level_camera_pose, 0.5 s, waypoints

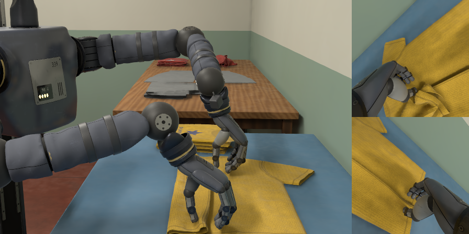R 62 411 860, -6 100 0, 100 6 -2, 31, tips 15 24 124, 21 70 126, 4 70 126, -12 71 122, -28 73 109. L 123 405 1149, -32 95 1, -95 -32 2, 17, tips 15 -31 124, 21 -63 125, 4 -63 125, -12 -64 122, -27 -65 109. Base. Camera 438, 0 23 97, 100 0 0
R516603465494600500600506498031t500500500i500500500m500500500r500500500l500500500 L531601537468595501405468502017t500500500i500500500m500500500r500500500l500500500 B500500500

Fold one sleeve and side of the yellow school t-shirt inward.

R522603465504600500600496498038t500496500i500504500m500504500r500504500l500503500 L536598537481598501402481502031t500508500i500492500m500492500r500493500l500492500
